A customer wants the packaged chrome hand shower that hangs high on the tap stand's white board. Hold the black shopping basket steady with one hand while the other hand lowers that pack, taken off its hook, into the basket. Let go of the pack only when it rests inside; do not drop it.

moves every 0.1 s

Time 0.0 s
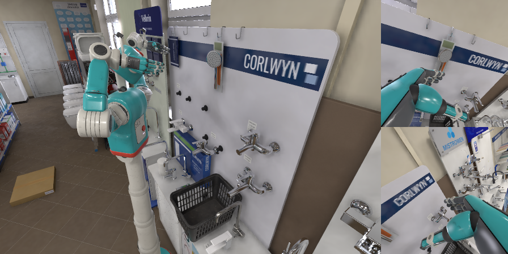C528 R470526420553520582581513444063t510492581i514569582m503570583r492570580l481569568e435558369 L465527514570536438436494424064t510508581i514431582m503430583r492430580l481431568e420563539

R498500500 L498500500
R500504499499499499500 L503499501499502499500
R502510498498497498500 L512497503499506498500i500501500m500501500r500501500
R506518497496495498500 L523495506498510497500
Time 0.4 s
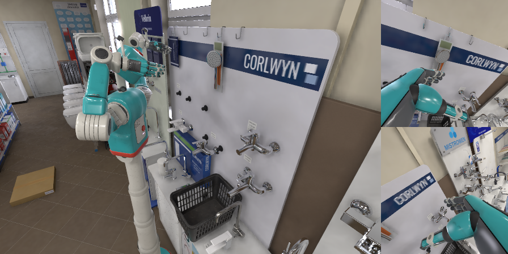C528 R470529420551521583583510446063t510492581i514569582m503570583r492570580l481569568e434560368 L468526515567534434431494428064t510508581i514431582m503431583r492430580l481431568e422563540

R509525496495493497500t500501500i500499500m500499500r500499500 L532495509497514495500t500499500r500501500l500501500
R512530495494491496500l500499500 L541496511497516493500m500501500r500501500
R514533495493490495500m500499500 L547499512498515491500t500498501i500501501m500502500r500502500l500501501
R514533495493491496500 L547504513499510490500l500502501
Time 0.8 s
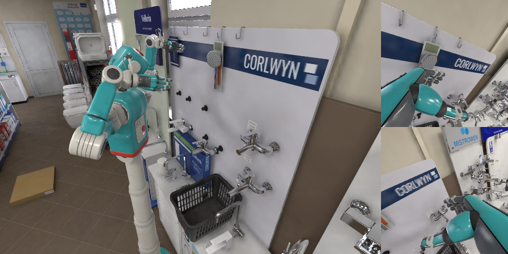C528 R475540418543525587589502455063t510493581i514568582m503569583r492569580l482567568e429571364 L484525519555526421418499443064t510506582i514432582m503432583r492432580l481432568e436567543

R513531495493492497500l500499501 L543509513501505489500
R512530496493492496500m500499500r500499500 L537512510504500488500t500497501i500502501r500501500l500501501e563530492
R513531497492492496500e492509499 L532516507505494488500t500490502i500505501m500502500e568535482
R515533497491492497500t500501501i500499501m500499500r500499500e493509498 L528521507504488489500t500498500i500502500m500501500r500501500
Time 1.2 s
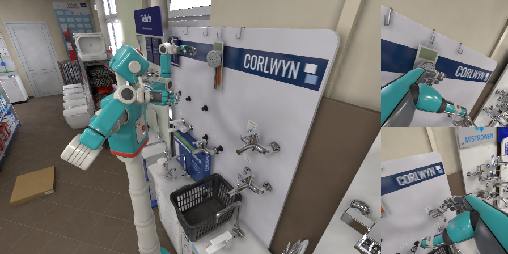C528 R483556417533534588594492468063t510493581i514568582m503568583r492568580l482567569e423578362 L503531525560519422420517443055t510500583i514437584m503434583r492433580l481434569e459578540

R516534497491492497500m500499500 L520523508503484491500t500485501i500506501m500504500r500501500
R515534498491492496500i500498501m500499500r500499500 L513521506503483492500t500503499i500497499m500501500r500502500l500501501
R514534501491493496500t500501500m500499500 L508519505504483492500t500493500i500501500m500504500r500501500
R514534504490494497500t500503501r500499500 L506518505504482493500t500508499i500492498m500499500r500501500
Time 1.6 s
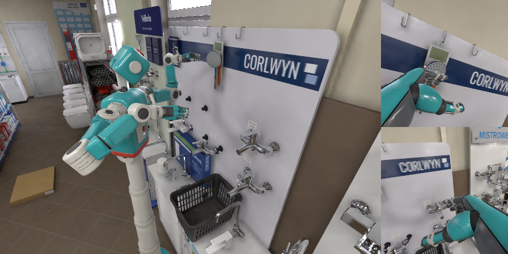C528 R490571417526544586597483480062t510495582i514567583m503567583r492567580l482566569e423582362 L510540528579515440439529426047t510496583i514441585m503437583r492435580l481435570e469592534

R514534506490494497500t500512502i500495501m500497500r500499500 L506518505503482493500t500500499i500495499m500501500
R513534508489494497500t500502500i500499500m500499500r500498500l500499500 L507518504502482494500t500506499i500493498m500499500r500501500
R511534510489494497500t500512501i500495501m500497500r500499500 L506517503502483494500t500500499i500497499m500501500l500501500
R509534512489495497500t500496499i500501499m500499500r500499500l500499501 L504516503502483494500t500490500i500504500m500504500r500501500
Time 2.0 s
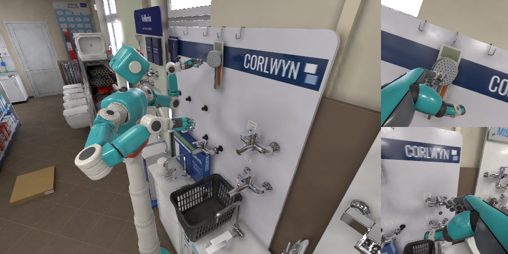C528 R496586421520556580597477491050t510504583i514563584m503565583r492566580l482565569e429587363 L514548530592508463462536414053t510499582i514437584m503437583r492436580l481436570e470603528

R506534513489495496500t500505500i500497500m500497500r500499500 L503515503502482494500t500502500i500501499m500501500r500501500
R502535514489495496500t500493499i500503499m500499500 L503515503501482494500t500503500i500496499r500501500l501502501
R499535515489495495500t500495499i500502499r500499500 L503514503500482494500i500495498r500501500
R497535514490495495500t500495499i500501499r500499500l500499501 L503514504500482494500i500498498r500501500l500501501
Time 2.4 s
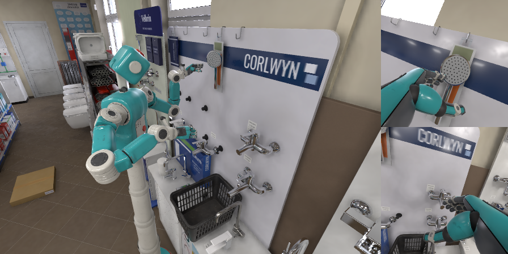C528 R497601427519567571595470503055t510499583i514564583m503563583r492565580l482565570e434594365 L516554533599500489489539408053t510500583i513437584m503438583r492437580l482438571e469613522

R496535513490495495500r500499500 L503513504500482494500r500501500
R494536511490495494500t500501500i500499500m500499500r500499500 L504513504499482494500m500501500r500501500
R492537509490495494500t500501500r500499500 L504513504498482493500t500498500i500497500r500501500
R490537507490494494500t500502500i500498500r500499500 L504512504497483493500t500487500i500504501m500505500r500501500l500501500
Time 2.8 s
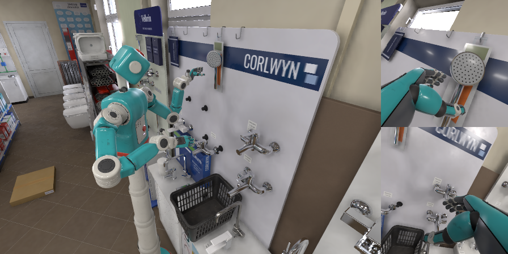C528 R495617431520575563592463515054t510499582i514563583m503562583r492564580l482563570e434601368 L518559535599491515517537408052t510499583i513436583m503438583r492438580l482437571e470619512

R489536505490494494500t500501500i500499500r500499500 L505511505496483493500t500499500i500502500m500501500r500501500
R488536502491493494500r500499500l500499500 L506510505495483493500t501487500i500510500m500504500r500502500l500501500
R487537499491493494500 L507508506493484492500t500505499i500500499m500499500l500501501
R488536497492493494500m500499500r500499500 L509506507492486491500t500503500i500498500m500501500
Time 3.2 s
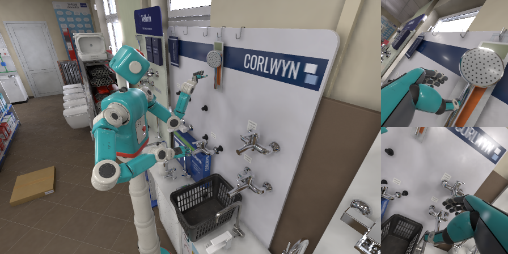C528 R491633431521581554586458529052t510500582i514562583m503562583r492563580l482560571e431606369 L522563538591483538541525413041t510492583i513442583m503441583r492440580l482439571e473621500

R489532496493494494500 L510504507490489491500t500507499i500497499m500499500r500501500
R490527496494495495500 L510502506489492492500e514487488
R491520496495496496500 L508500505491495493500i500501500e511488496
R493513498497497498500 L504498505493498495500e507491501
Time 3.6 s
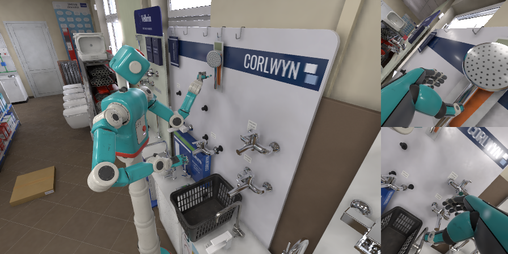C528 R488643429523584549581455538052t510500582i514562583m503561583r492562580l482560572e428608370 L526564541584479550552509415047t510497582i513441583m503441583r492440580l482440572e478617495

R496506500498498499500
hold
hold
hold
L499500500
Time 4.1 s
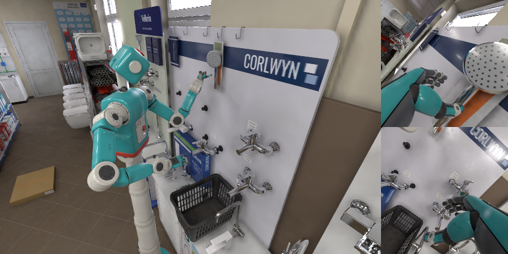C528 R488644429523585548580455540052t510500582i514562583m503561583r492562580l482560572e428608370 L526564541584480550552506415047t510497582i513441583m503441583r492440580l482440572e479616495

hold
hold
R497499501
hold
